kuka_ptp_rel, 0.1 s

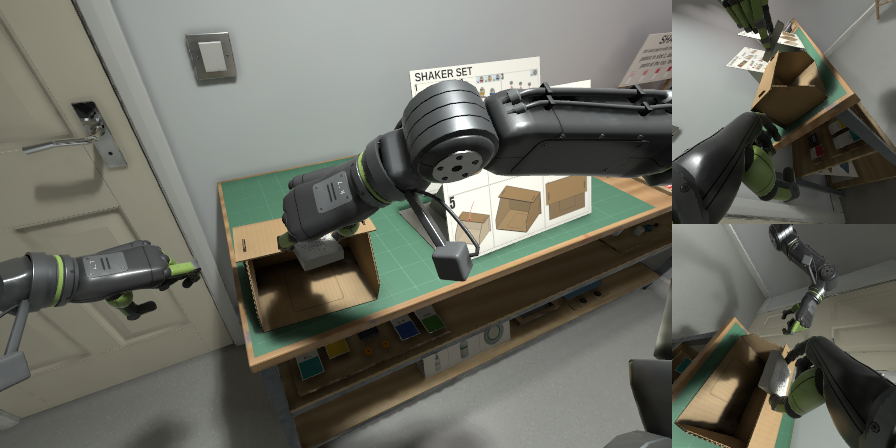R joints 118 53 -94 132 92 -52 -14, 387 -77 161, 51 -3 -86, 2 100 -2, 32, tips 14 17 124, 15 84 125, 6 45 63, -10 43 56, -22 41 51. L joints 37 48 -22 122 81 -73 -26, 434 148 55, 27 -16 -95, -28 93 -23, 28, tips 16 -17 106, 16 -76 107, 6 -44 74, -10 -40 66, -21 -39 59. Torso joints 305. Base. Head -16 41. Camera 102 -23 442, 73 -21 -66, -28 -96 0

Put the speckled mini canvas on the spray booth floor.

R: PTP_REL {A1 -3.00, A2 0.47, A3 -1.81, A4 2.52, A5 -7.71, A6 2.10, A7 3.33}
R: GRIP(17.5)
